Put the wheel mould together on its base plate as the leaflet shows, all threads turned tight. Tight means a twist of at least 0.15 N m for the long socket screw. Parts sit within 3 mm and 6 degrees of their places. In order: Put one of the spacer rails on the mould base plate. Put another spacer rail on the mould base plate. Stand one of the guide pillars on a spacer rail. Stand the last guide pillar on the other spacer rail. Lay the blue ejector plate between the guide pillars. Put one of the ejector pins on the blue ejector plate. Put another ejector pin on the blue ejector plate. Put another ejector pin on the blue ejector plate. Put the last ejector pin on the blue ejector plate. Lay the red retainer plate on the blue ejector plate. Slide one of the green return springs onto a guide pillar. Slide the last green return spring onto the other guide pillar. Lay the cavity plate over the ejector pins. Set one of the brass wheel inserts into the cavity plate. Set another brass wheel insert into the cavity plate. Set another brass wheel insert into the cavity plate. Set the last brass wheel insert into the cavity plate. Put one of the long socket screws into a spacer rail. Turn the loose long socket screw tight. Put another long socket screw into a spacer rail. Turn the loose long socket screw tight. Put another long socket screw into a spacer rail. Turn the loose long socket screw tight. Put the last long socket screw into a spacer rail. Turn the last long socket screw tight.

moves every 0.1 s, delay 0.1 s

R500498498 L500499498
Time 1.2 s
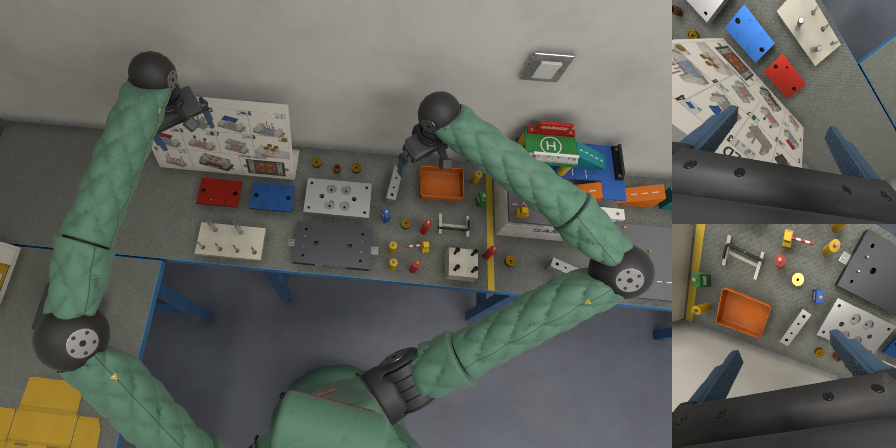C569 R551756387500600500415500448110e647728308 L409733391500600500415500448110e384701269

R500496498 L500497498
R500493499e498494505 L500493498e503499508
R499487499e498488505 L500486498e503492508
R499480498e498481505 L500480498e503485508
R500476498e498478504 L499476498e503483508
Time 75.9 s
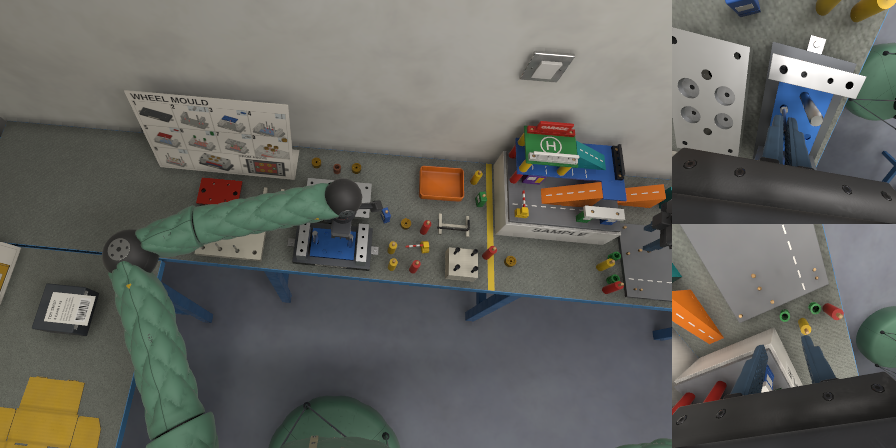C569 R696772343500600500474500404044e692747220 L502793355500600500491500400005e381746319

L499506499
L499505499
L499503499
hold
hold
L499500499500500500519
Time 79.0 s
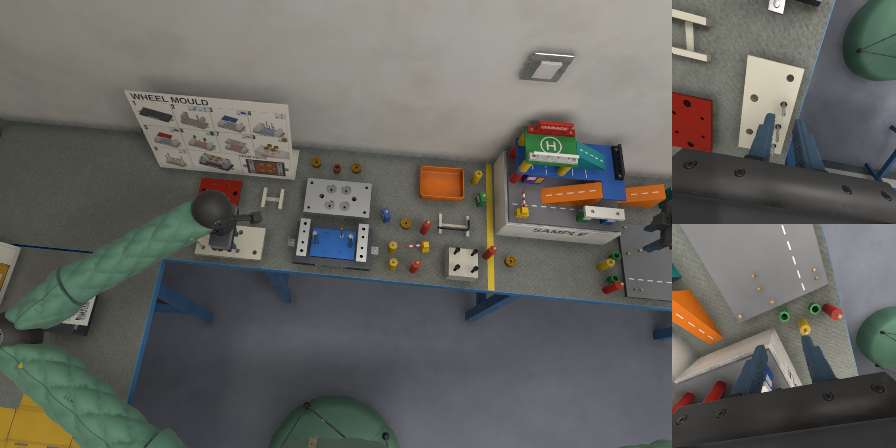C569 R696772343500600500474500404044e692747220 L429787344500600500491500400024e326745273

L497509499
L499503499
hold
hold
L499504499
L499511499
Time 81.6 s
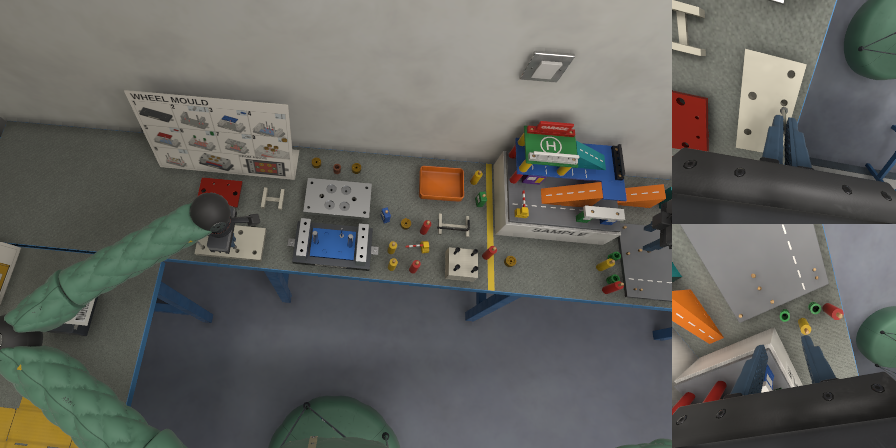C569 R696772343500600500474500404044e692747220 L428787343500600500491500400005e324747271

L514459499
L526471498e520486525
L537480498e524487530
L547489498e531492537
L551495498e535494539
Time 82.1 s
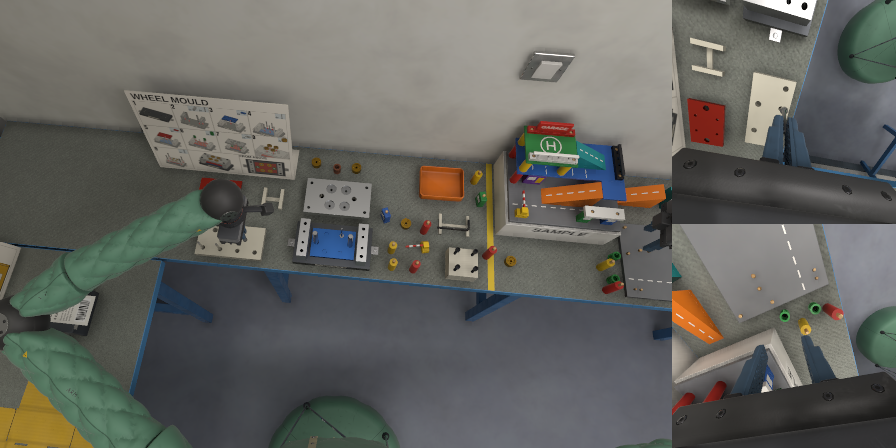C569 R696772343500600500474500404044e692747220 L441771343500600500491500400005e331739280

L553499497e536495538
L553499497
L553499497
L553499497
L553499497
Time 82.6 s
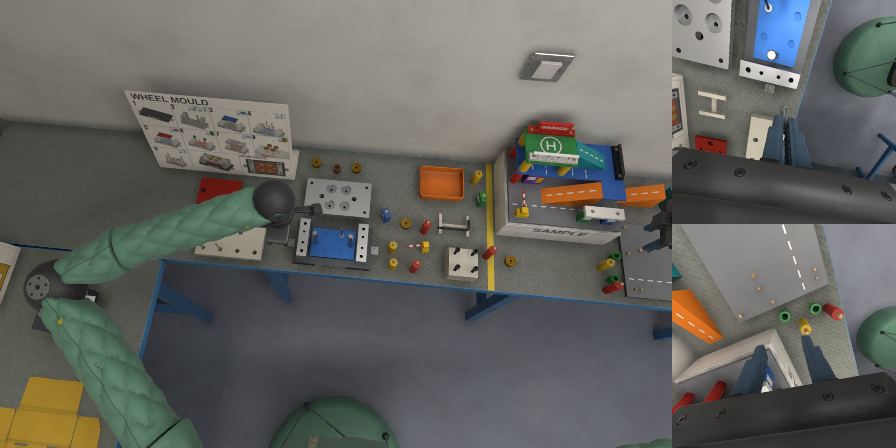C569 R696772343500600500474500404044e692747220 L468770343499600500491500400005e349736298

L552499497e546496532
L551499497e546494529
L547500497
L538506498
L527514498
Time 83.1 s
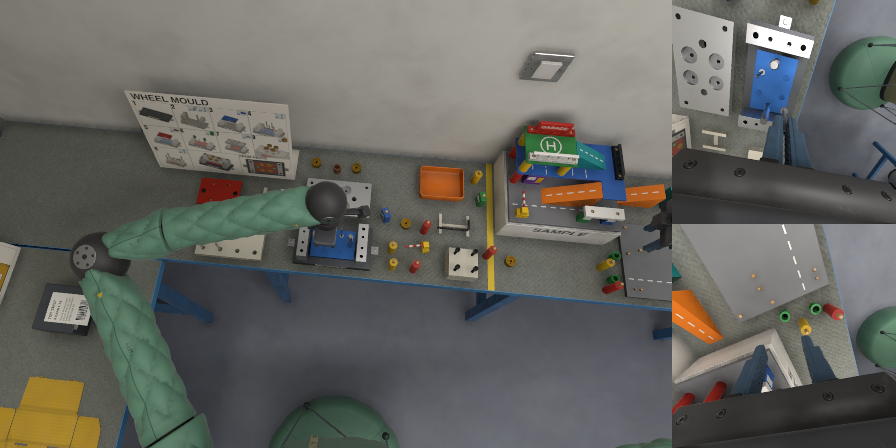C569 R696772343500600500474500404044e692747220 L495771342499600500491500400005e371733313

L514527499
L506537499
L501537499
L499532499
L499522499
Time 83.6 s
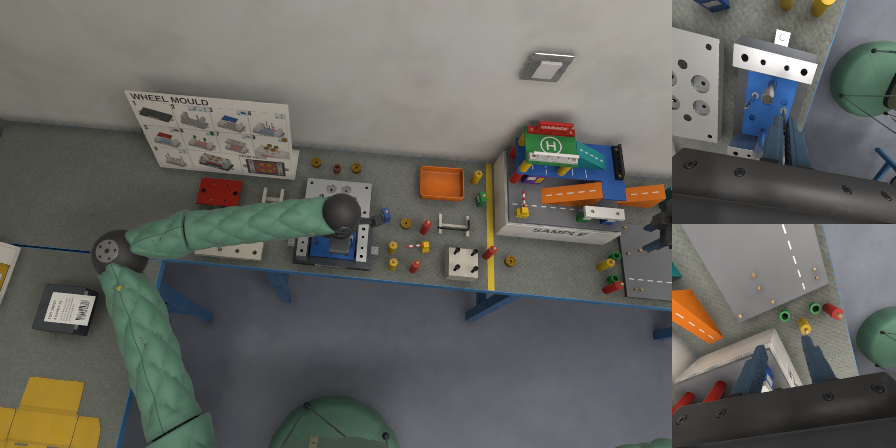C569 R696772343500600500474500404044e692747220 L501787342500600500491500400005e377740317

L499513498
L499505499
L499501499
hold
hold
L499501499
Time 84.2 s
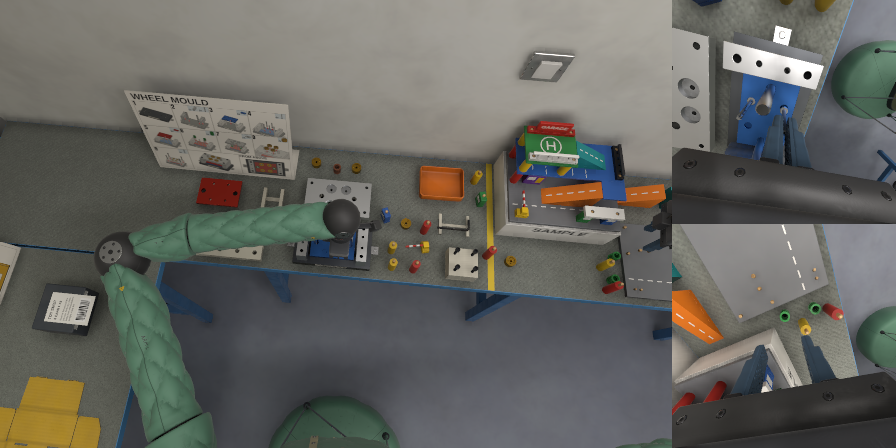C569 R696772343500600500474500404044e692747220 L501793342500600500491500400005e377744318

L499504499
L499506499
L499506499
Le504501502
hold
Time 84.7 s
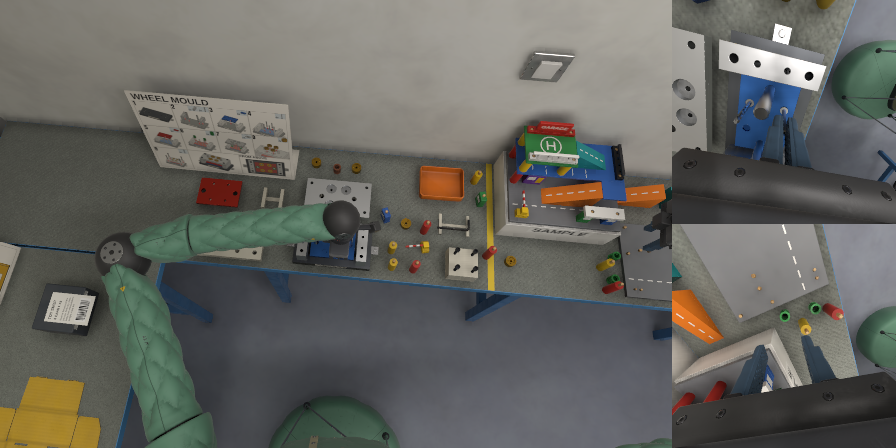C569 R696772343500600500474500404044e692747220 L501795342500600500491500400005e377746318

hold
hold
L499500499500500500519
hold
hold
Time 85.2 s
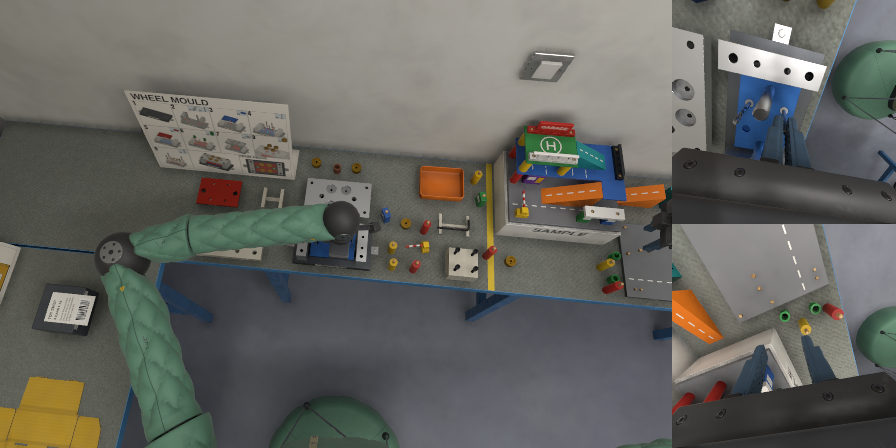C569 R696772343500600500474500404044e692747220 L501795342500600500491500400006e377745318

hold
L499497499
L499491499
L499484499
L499474500
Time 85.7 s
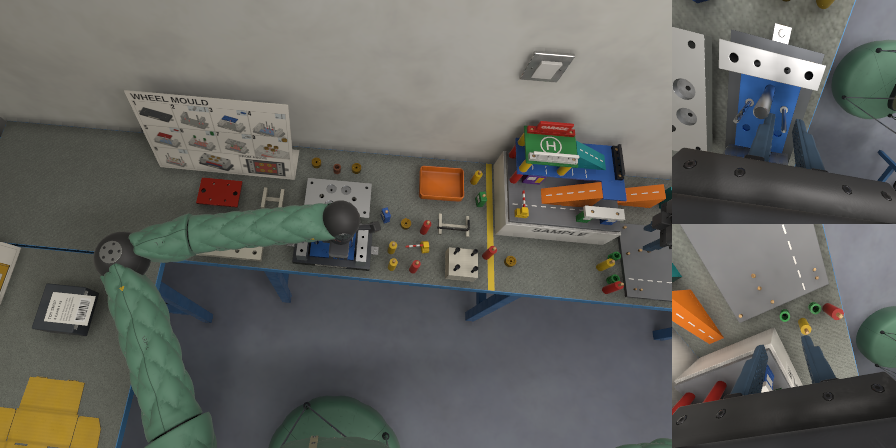C569 R696772343500600500474500404044e692747220 L501794342500600500491500400024e377744317

L496468499
L487470499
L476480499
L463489501
L453495501
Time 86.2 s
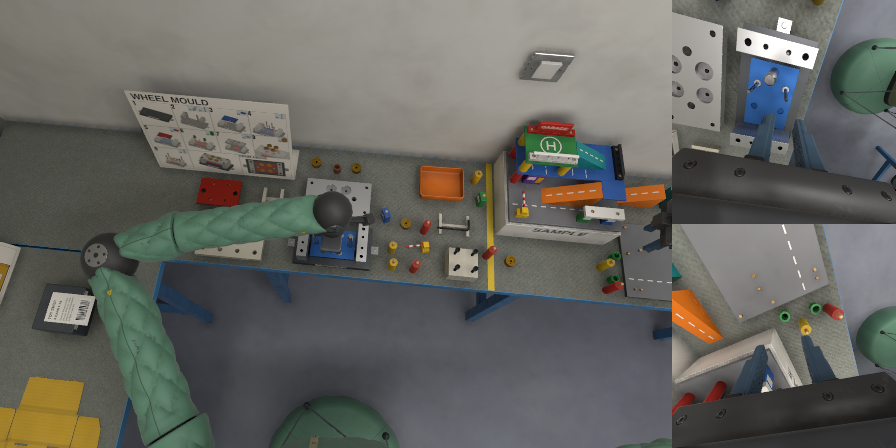C569 R696772343500600500474500404044e692747220 L494782342500600500491500400024e373739315

L448499501e462502476
L448499501
L446498502
L446499501
L446499501
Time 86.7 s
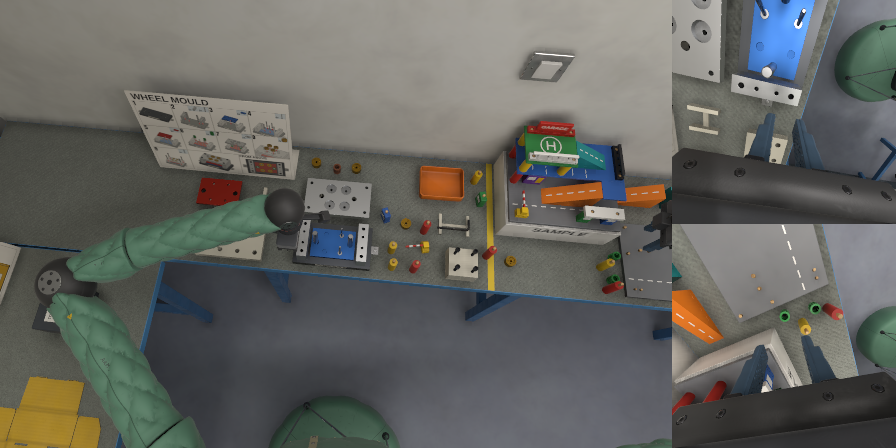C569 R696772343500600500474500404044e692747220 L467781343500600500491500400024e352740301

L446499501
L445499501e469504468
L446499501e470502467
L447498501
L448499501
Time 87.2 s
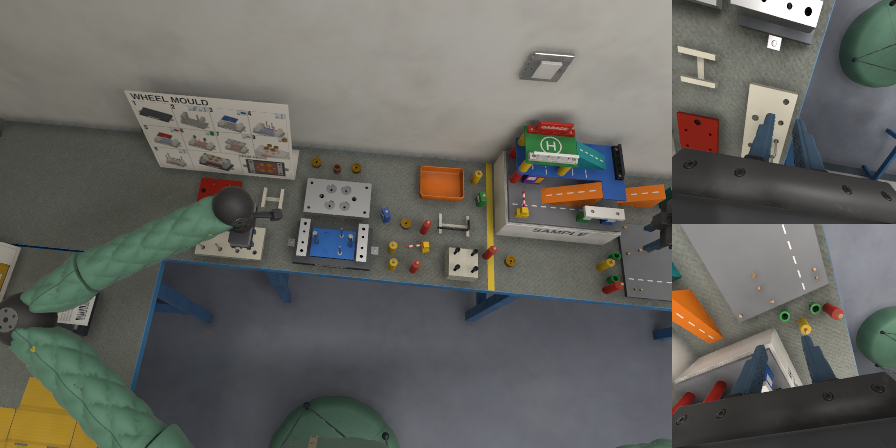C569 R696772343500600500474500404044e692747220 L439781344500600500491500400024e333742282

L450504501
L453508501
L464515501
L475519500
L488517500e497503495
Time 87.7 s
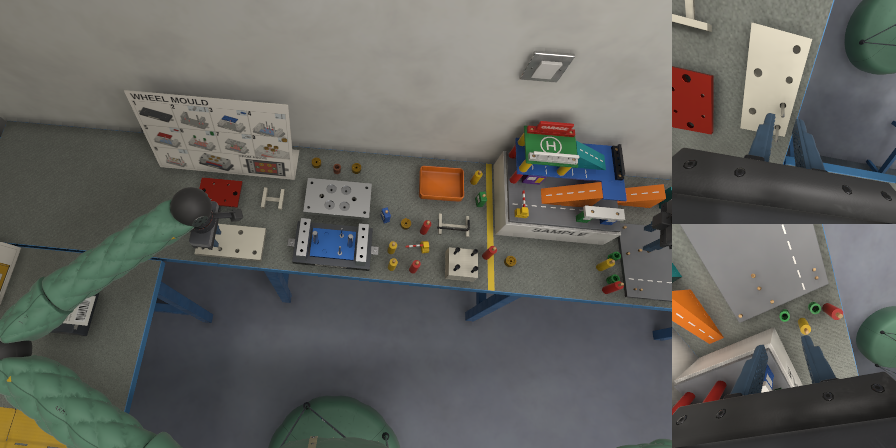C569 R696772343500600500474500404044e692747220 L417786345500600500491500400024e321746265

Re499500506 L495512500e500502500
L499506499
L499501499
hold
hold
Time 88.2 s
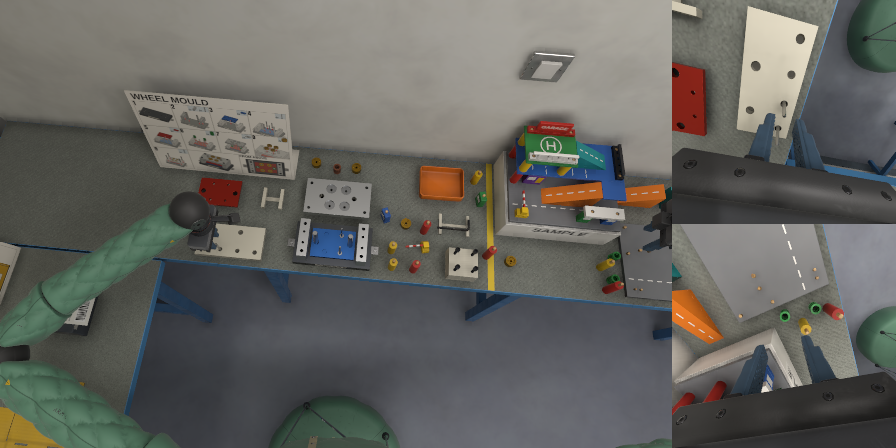C569 R696772343500600500474500404044e692747220 L415791345500600500491500400024e319747263

L499504499
L499511499
L499518499
L499520499
L499517499
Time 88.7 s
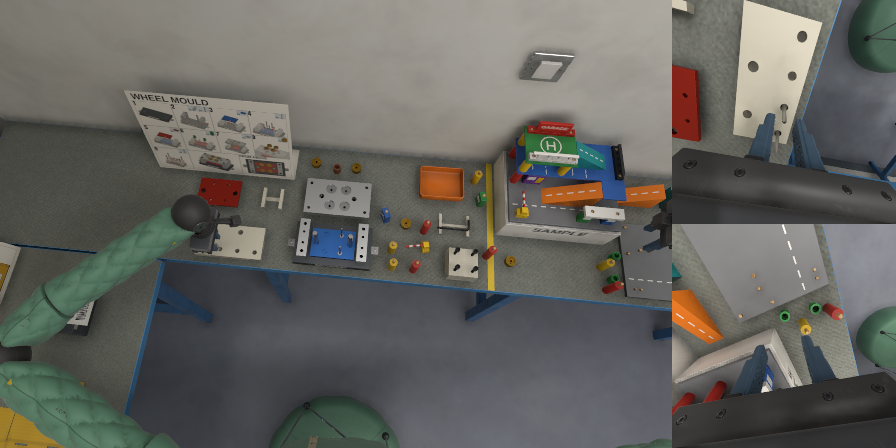C569 R696772343500600500474500404044e692747220 L415796345500600500491500400024e319749263

L499512498
hold
hold
hold
L499499499500500500476
hold
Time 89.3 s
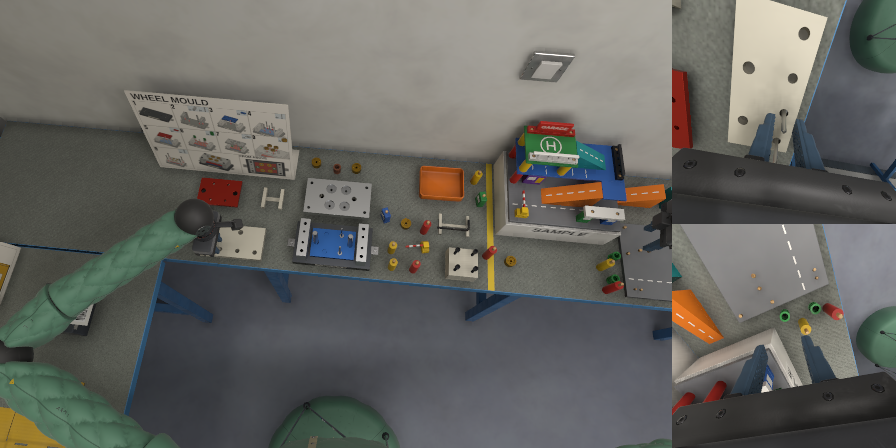C569 R696772343500600500474500404044e692747220 L415801345500600500491500400024e319751262

hold
hold
hold
hold
L499496500
L499491499
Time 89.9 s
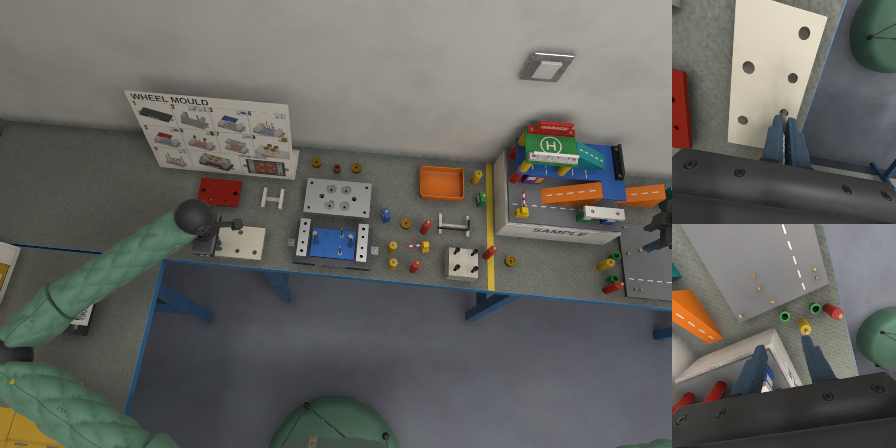C569 R696772343500600500474500404044e692747220 L415801345500600500491500400005e319751262

L500483499
L500475499
L499466499e504487506
L500456499
L504451500
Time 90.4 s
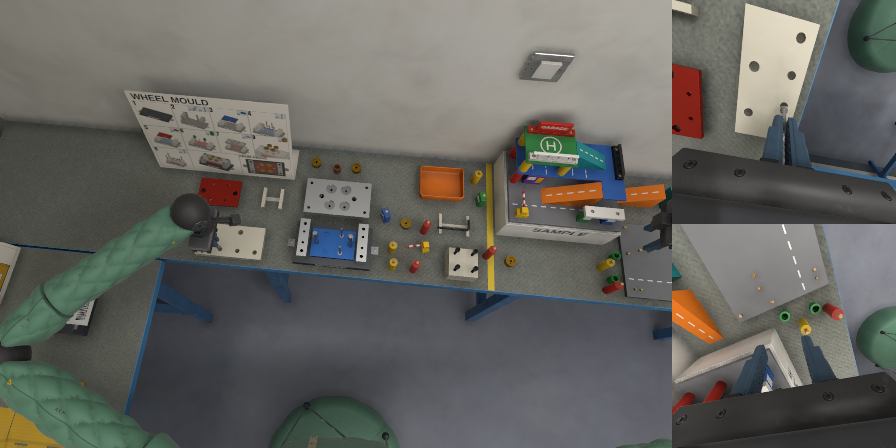C569 R696772343500600500474500404044e692747220 L415791345500600500491500400005e319748263

L512455501
L523465503
L535478504e522489533
L546488506e528489539
L551494506
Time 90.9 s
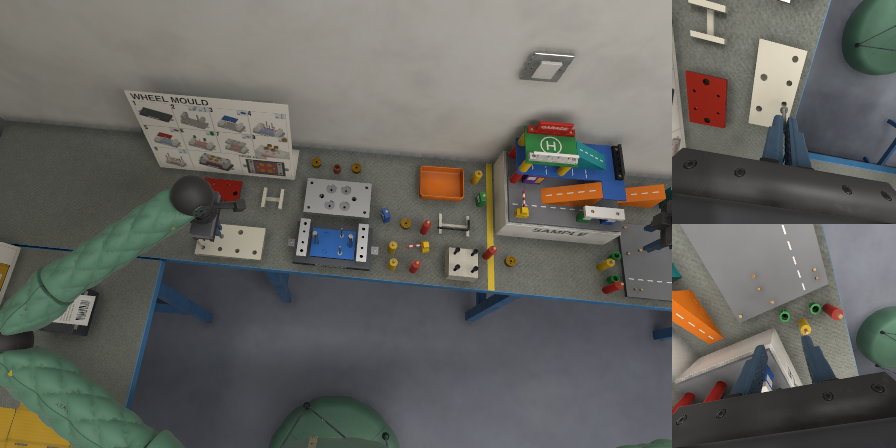C569 R696772343500600500474500404044e692747220 L424772346500600500491500400005e325740272

L552498506
L553498506
L553499506
L553499507e539495538
L554499507e543494538
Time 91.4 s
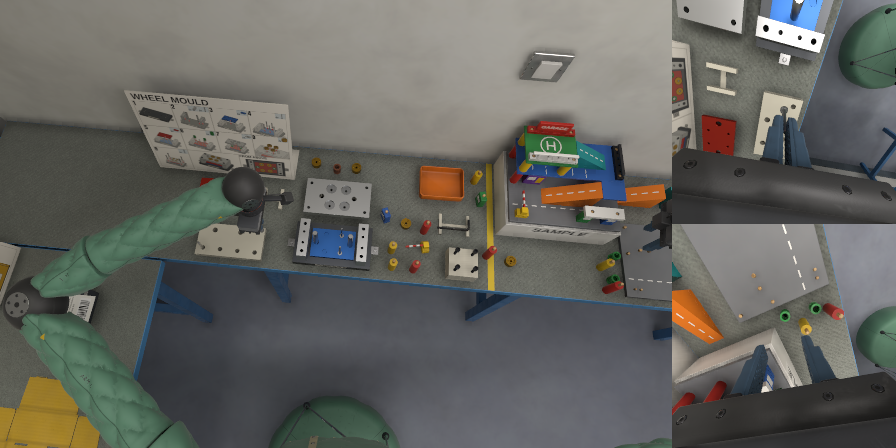C569 R696772343500600500474500404044e692747220 L452770350499600500491500400005e342737292

L553499506e543495535
L552499506
L551498506
L544502505
L534509504
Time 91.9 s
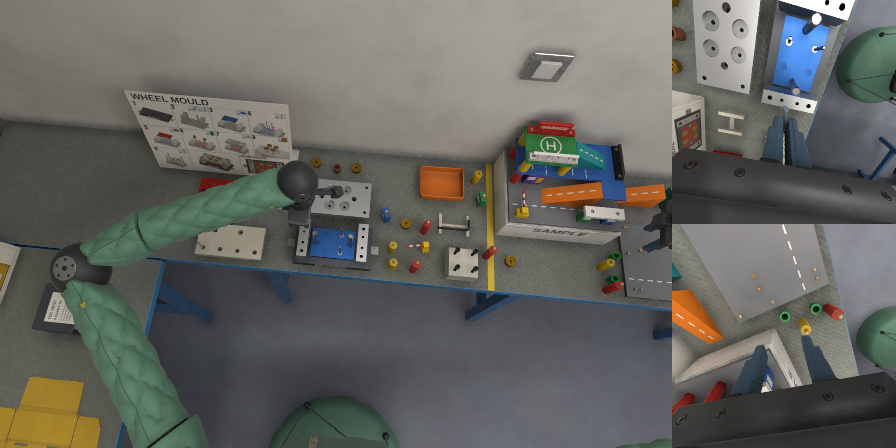C569 R696772343500600500474500404044e692747220 L480770354499600499491499400005e364734309

L522520502
L510532501
L503538500
L500536499e502518503
L500528499
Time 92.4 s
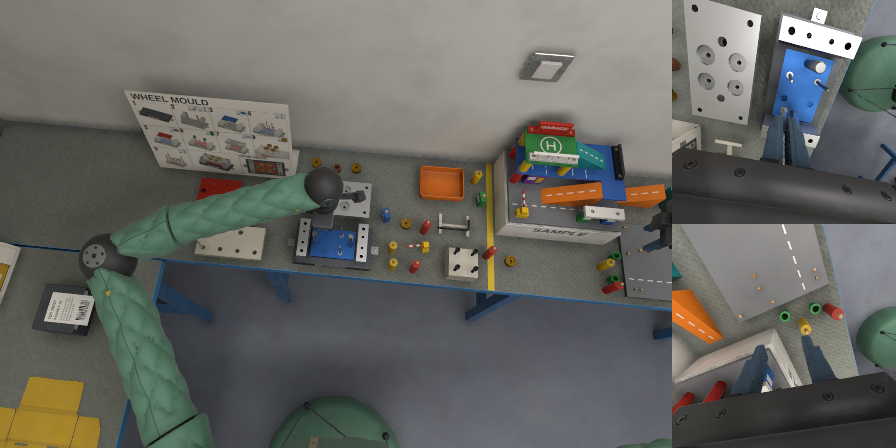C569 R696772343500600500474500404044e692747220 L491785356500600500491500400005e372741315

L500518498
L499510498
hold
hold
hold
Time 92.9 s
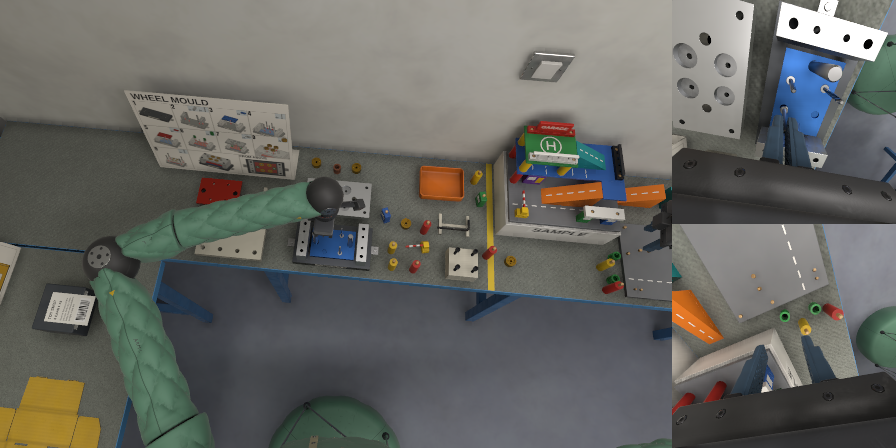C569 R696772343500600500474500404044e692747220 L491793356500600500491500400005e371744315

hold
L499502500
L499505500
L499506499
L499505499
L499503499
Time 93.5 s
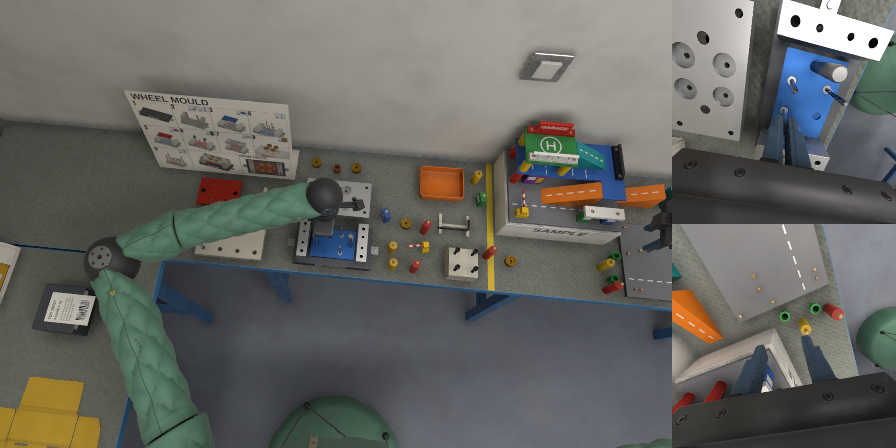C569 R696772343500600500474500404044e692747220 L491795356500600500491500400005e371745315

hold
hold
L499501499500500499519
hold
hold
hold
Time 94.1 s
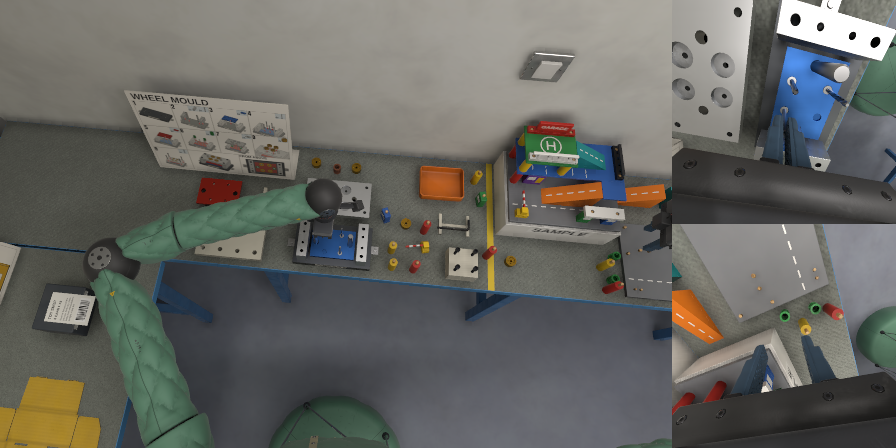C569 R696772343500600500474500404044e692747220 L491795356500600500491500400006e371745314

hold
hold
L499494499
L499488499
L499478499
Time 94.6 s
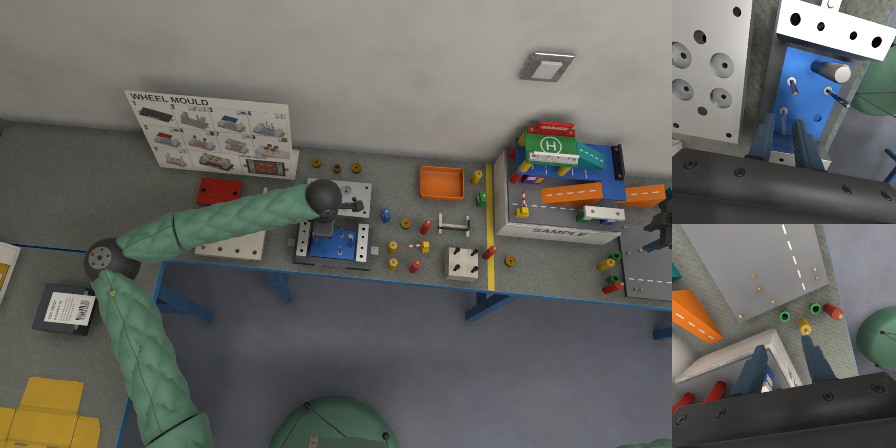C569 R696772343500600500474500404044e692747220 L491795356500600500491500400024e371746314

L497469499
L491467498
L481475497
L468485495
L456493495e470500481
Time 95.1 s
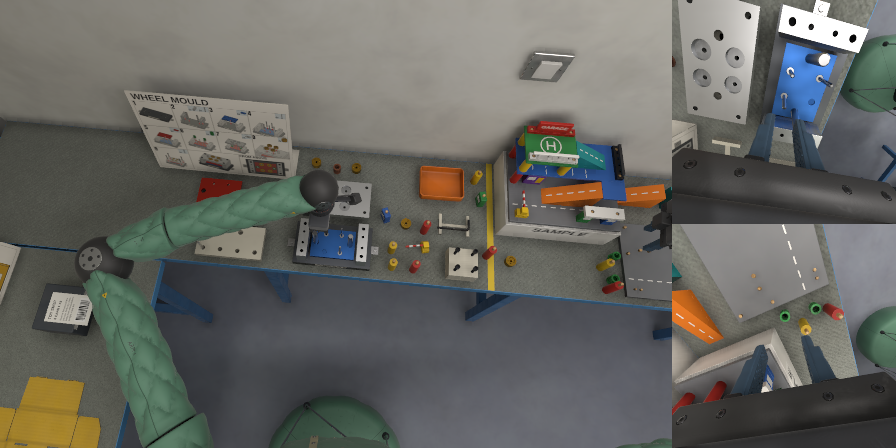C569 R696772343500600500474500404044e692747220 L487783355500600500491500400024e368740312

L448498494e465501476
L445499493
L446499493
L446499494
L446499493
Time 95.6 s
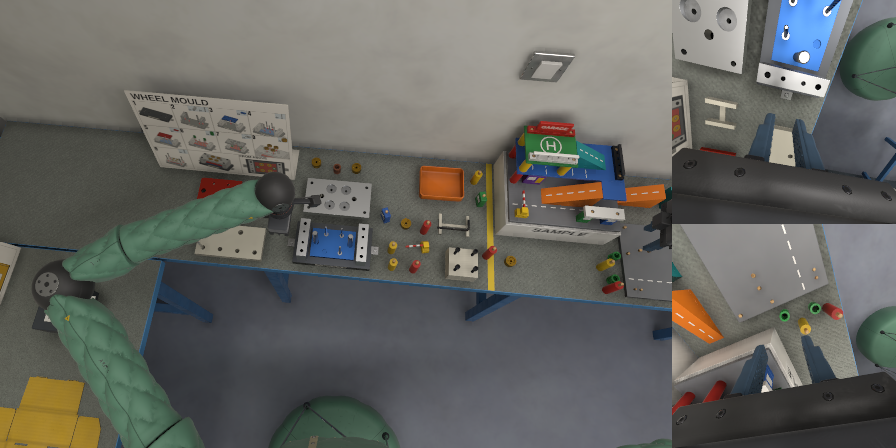C569 R696772343500600500474500404044e692747220 L462781353501600500491500400024e348740298

L445499493e469503468
L445498493e469503466
L444498493e472503466
L445499493e474504466
L445499494e476503466
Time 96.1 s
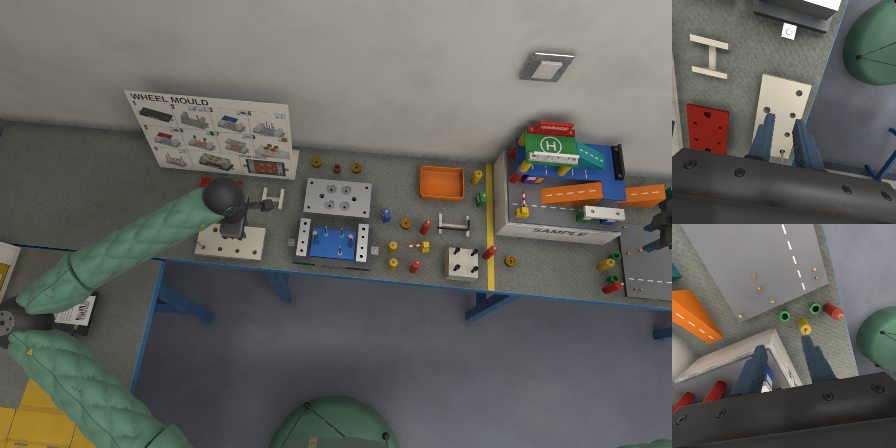C569 R696772343500600500474500404044e692747220 L434781349501600500491500400024e330742278

L446501494
L449505494
L457511495
L469518496
L481520497
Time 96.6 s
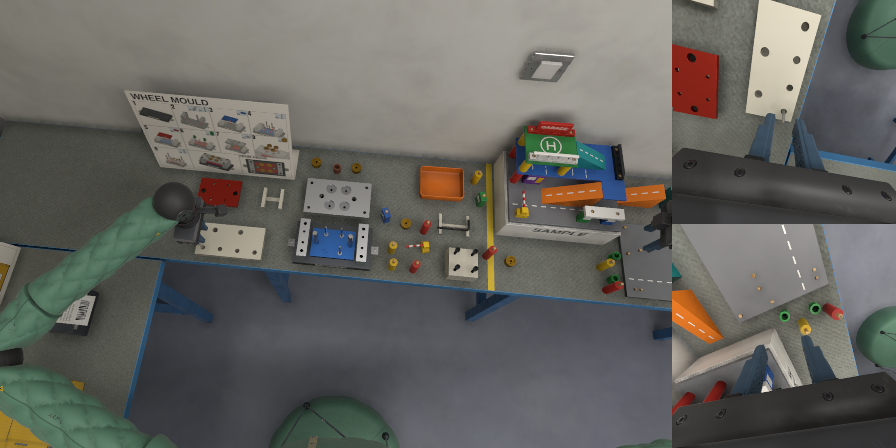C569 R696772343500600500474500404044e692747220 L408784347501600500491500400024e317745259

L491516498
L497508499
L499503499
hold
hold
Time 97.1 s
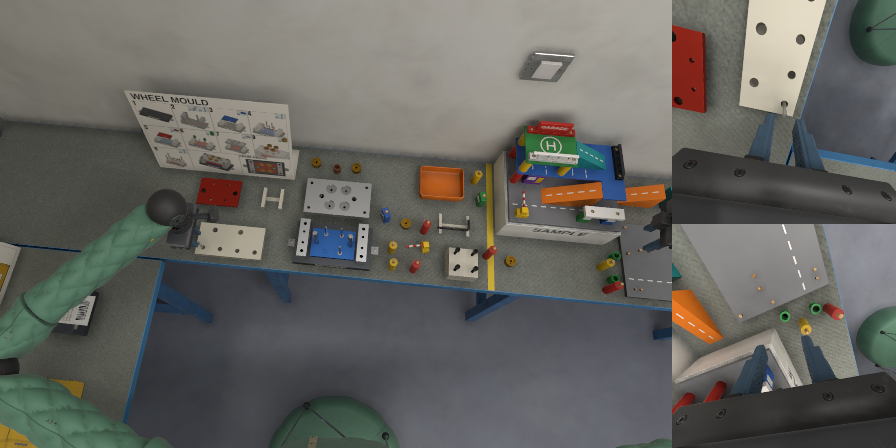C569 R696772343500600500474500404044e692747220 L403791346500600500491500400024e315748255

hold
L499505499
L499511499
L499518499
L499520499
L499517499e501504503
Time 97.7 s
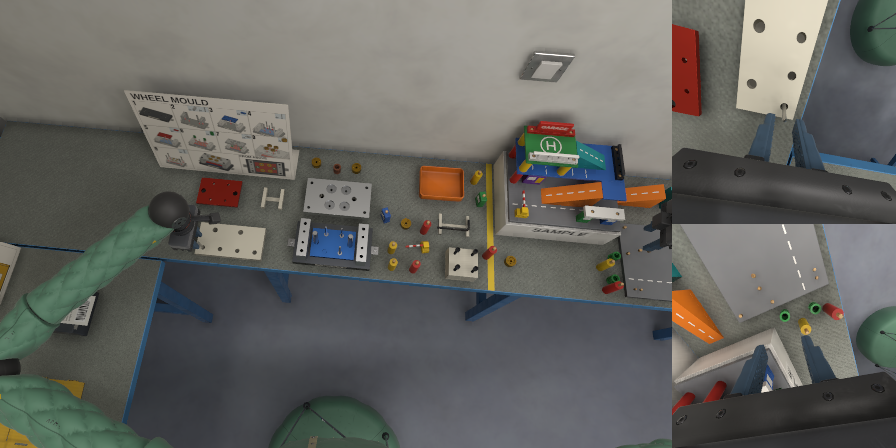C569 R696772343500600500474500404044e692747220 L403795346500600500491500400024e315749255

L499511499e501502504
Le502501504
hold
hold
hold
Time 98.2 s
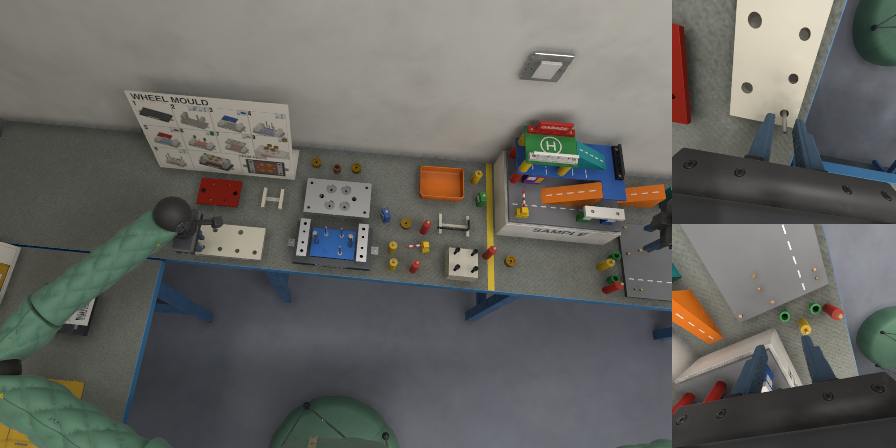C569 R696772343500600500474500404044e692747220 L403801346500600500491500400024e315750255

L499500499500500500476
hold
hold
hold
L499498499
L499493499
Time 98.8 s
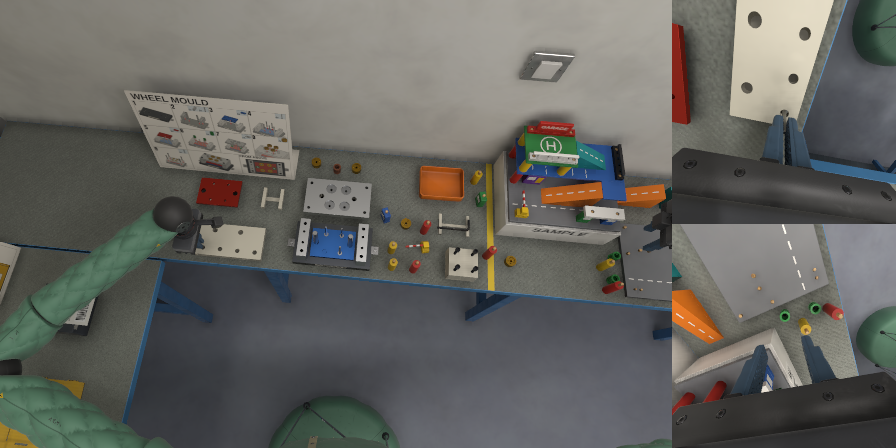C569 R696772343500600500474500404044e692747220 L403801346500600500491500400005e315750255

L499487499
L500480499
L500472499
L500461499
L501452499e505485509
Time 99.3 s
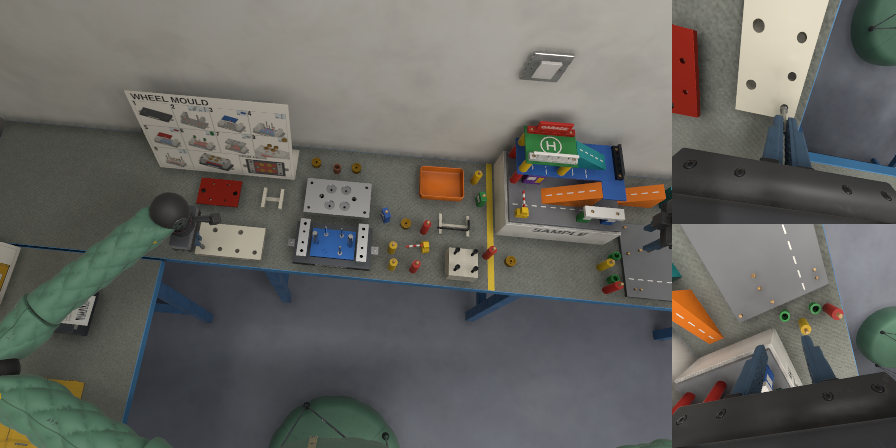C569 R696772343500600500474500404044e692747220 L403793346500600500491500400005e315749255

L508453498e508483514
L517458498e511484519
L530470498
L540481498
L548491497
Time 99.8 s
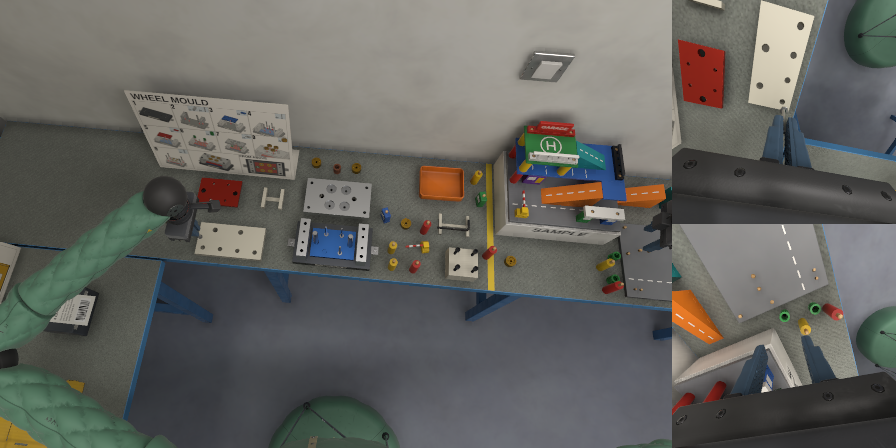C569 R696772343500600500474500404044e692748220 L410772346500600500491500400005e319741261

L552497496
L553499496e527495539
L553499497e531493540
L553499497e532493539
L553500497
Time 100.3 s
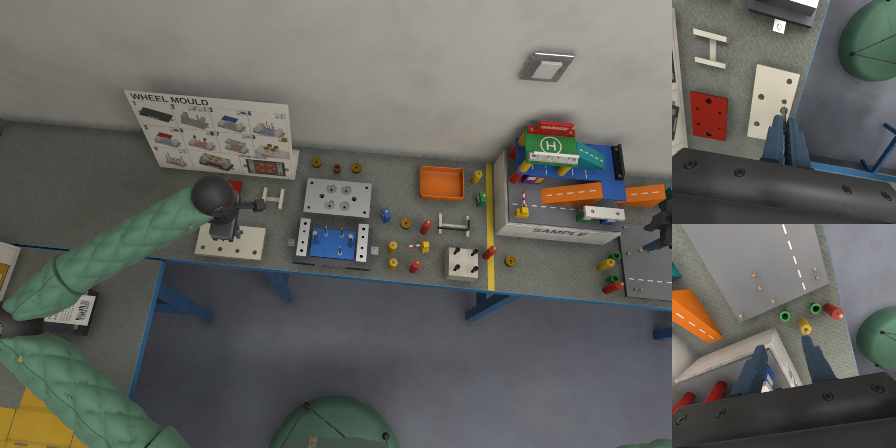C569 R696772343500600500474500404044e692747220 L437770345500600500491500400005e331737279

L554498497
L553499496
L553499496e540495536
L552499496e543495535
L552498497e543495533
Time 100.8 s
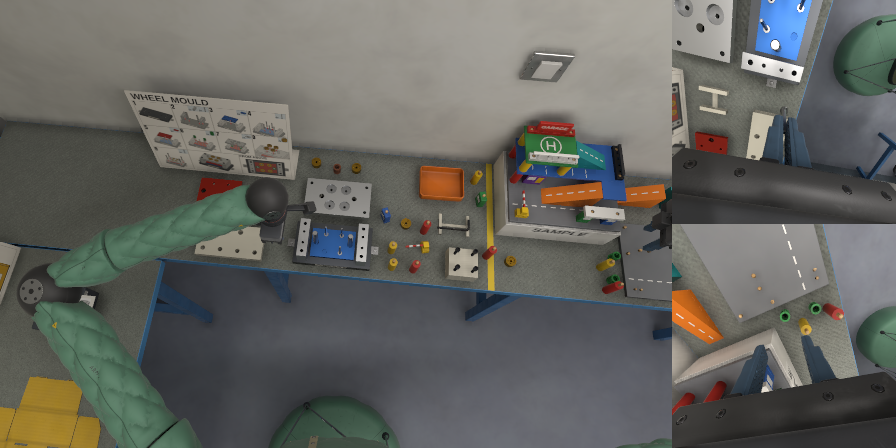C569 R696772343500600500474500404044e692747220 L465771344500600500491500400005e349735298

L548500497e542498530
L540506497e537501525
L528514498
L516526498
L506536499501500500500
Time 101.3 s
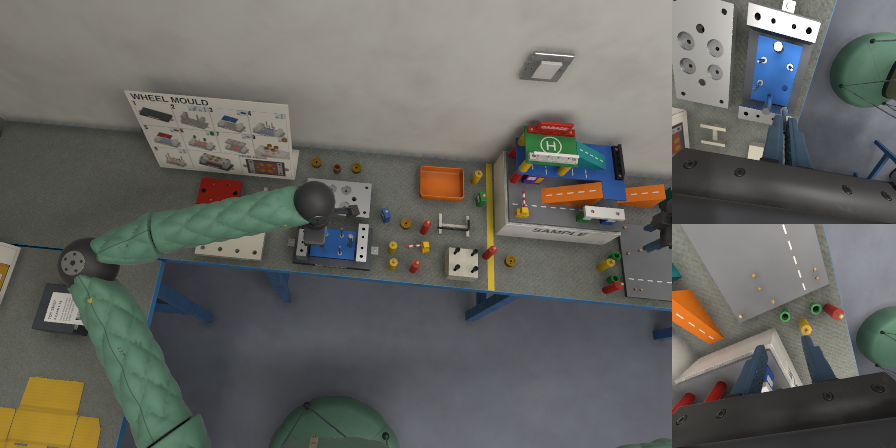C569 R696772343500600500474500404044e692747220 L488774343500600500491500400005e366733310

L500538499
L499532499
L500523499
L500513499
L499506499
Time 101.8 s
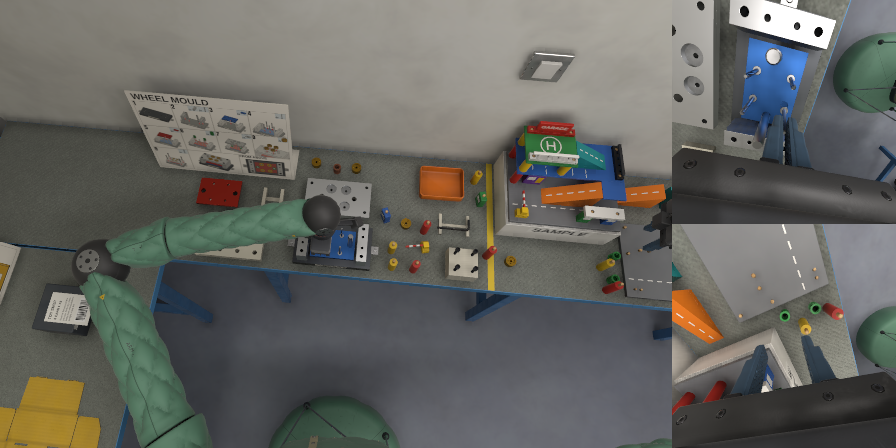C569 R696772343500600500474500404044e692747220 L490791343500600500491500400005e367742312

hold
L499499499
hold
hold
L500501499
L500504499
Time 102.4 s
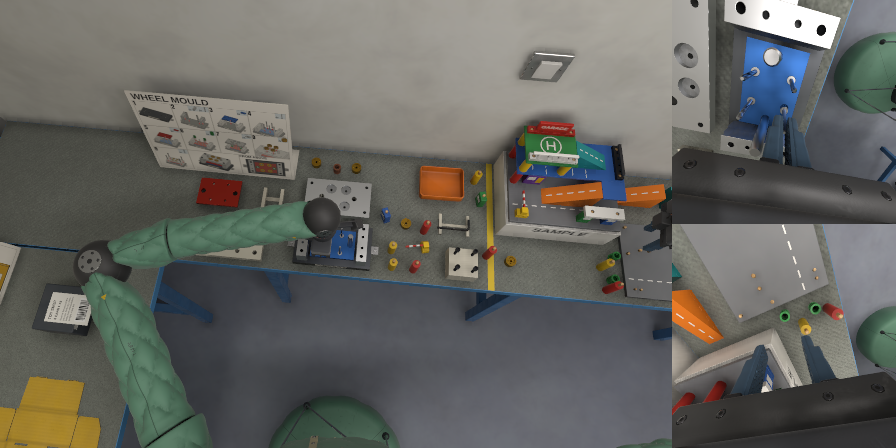C569 R696772343500600500474500404044e692747220 L490793343500600500491500400005e367743312

L499506499
L499506499
hold
hold
hold
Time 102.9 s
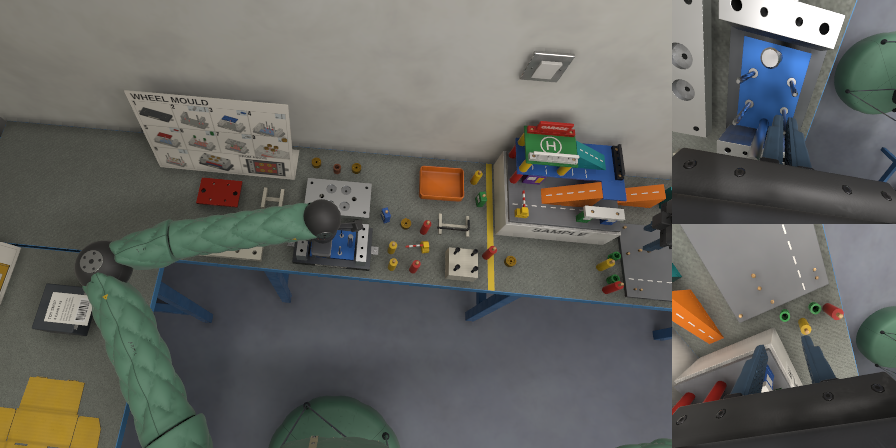C569 R696772343500600500474500404044e692747220 L490795343500600500491500400005e367745312

L499500499500500499519
hold
hold
hold
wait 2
L499494499
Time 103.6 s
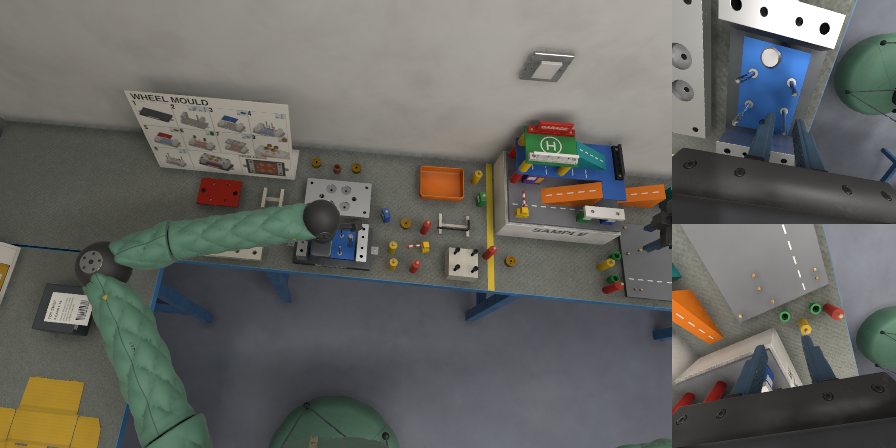C569 R696772343500600500474500404044e692747220 L490796343500600500491500400024e367745312

L499488499e504492502
L499478499
L497468500
L491468504
L482475509
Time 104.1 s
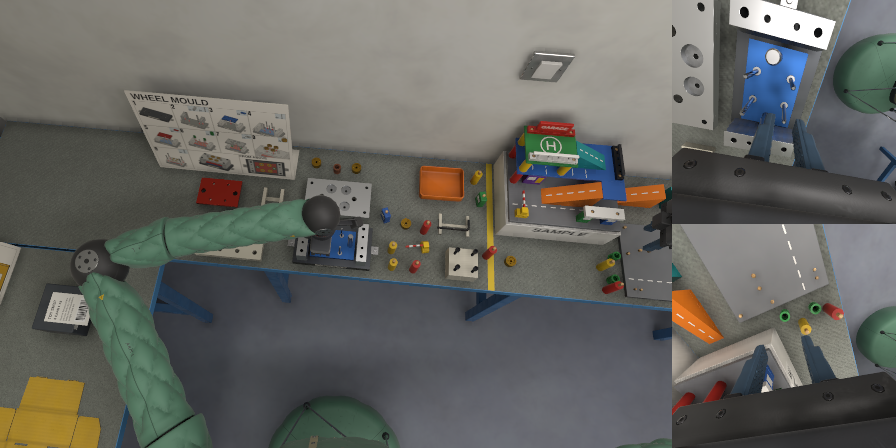C569 R696772343500600500474500404044e692747220 L490788343500600500491500400024e367740312

L471486515
L461493521
L455498525
L452499527
L453499527e482502486
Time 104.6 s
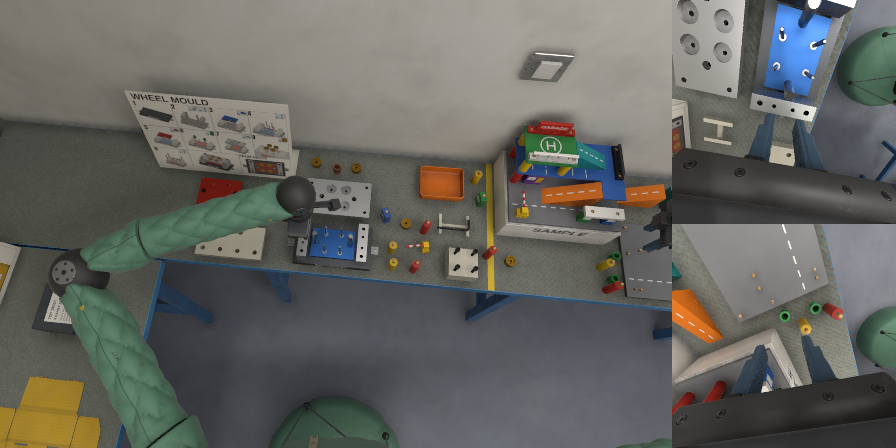C569 R696772343500600500474500404044e692747220 L474781352501600500491500400024e357739305

L453499526
L452499527
L451499527
L451498527
L452498527
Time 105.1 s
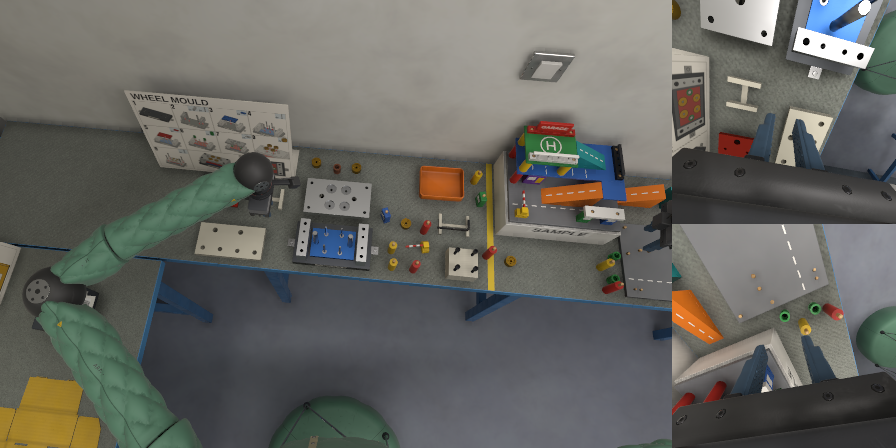C569 R696772343500600500474500404044e692747220 L450781366501600500491500400024e345741295

L453499527e492500492
L453499527
L452499527
L453501526
L458505523
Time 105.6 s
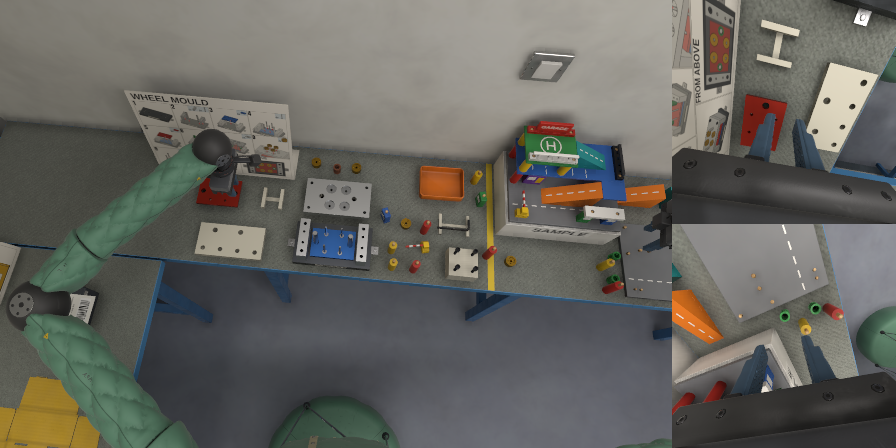C569 R696772343500600500474500404044e692747220 L422781382501600500491500400024e338742288

L468509517
L478512511
L488512506
L495508502
L498503499
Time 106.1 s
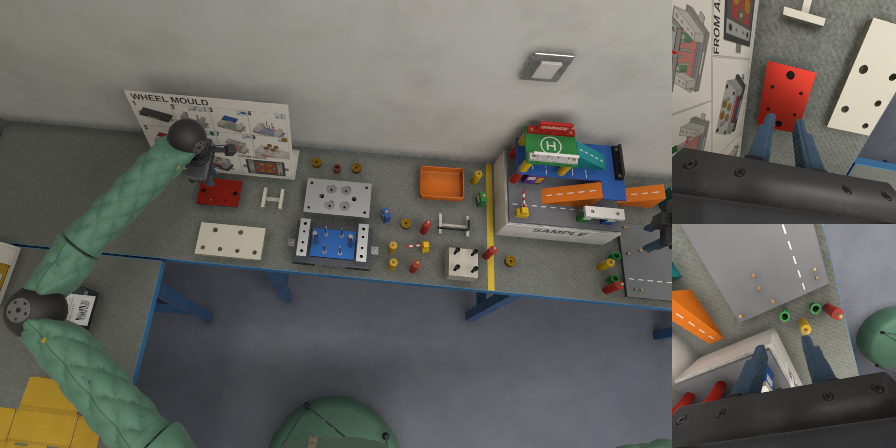C569 R696772343500600500474500404044e692747220 L410786389501600500491500400024e336744286

hold
hold
hold
L500505499500500500540
L500511499500500500540
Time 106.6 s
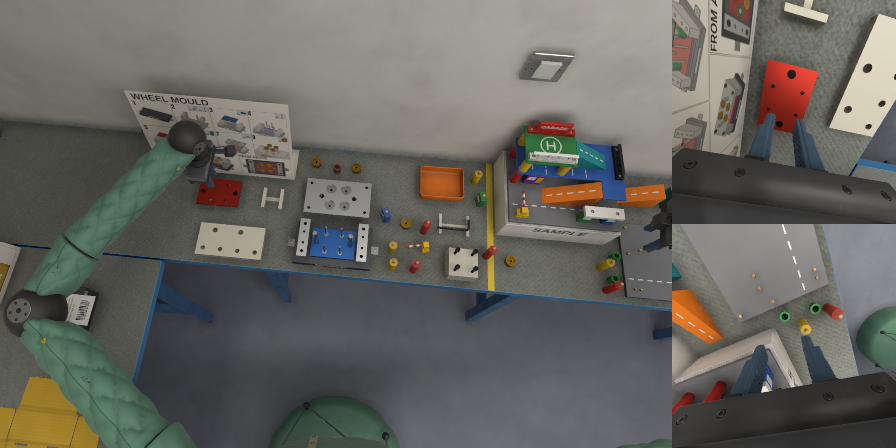C569 R696772343500600500474500404044e692747220 L410788389500600500491500400024e336745286

L500516499500500500540
L500516499500500500540
L500518498500500500540
L499517498500500500525e504506505
Re499500507 L499517499e504505504
